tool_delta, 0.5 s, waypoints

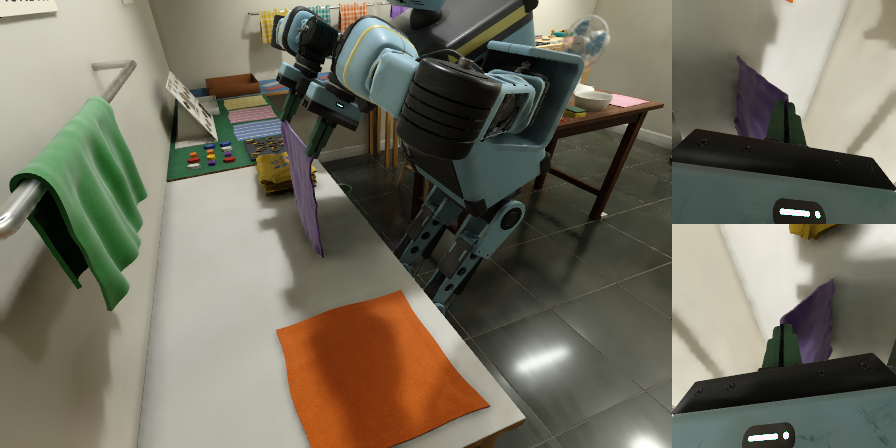R -146 274 905, -49 85 -18, 80 52 29, 2. L -62 276 674, -49 86 -17, -81 -52 -28, 3. Base. Camera 1349, -3 56 83, 100 5 0

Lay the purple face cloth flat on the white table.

R501437689459500500499 L498563688542500500497
